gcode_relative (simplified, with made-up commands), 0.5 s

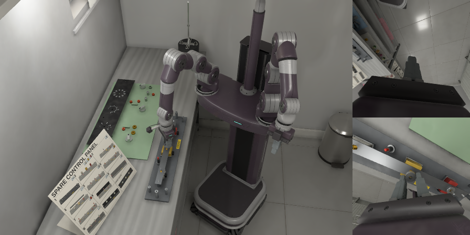R 387 -203 910, 0 0 -100, -41 -91 0, 27. L 289 331 1143, 22 0 -98, 0 100 0, 0. Base. Camera 1307 664 2309, -55 -47 -69, -63 78 -3

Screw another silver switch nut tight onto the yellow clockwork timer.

T1 G91 G1 X-0.4 Y0.7 Z-11.2 A0.0 B0.0 C0.0 S18.9
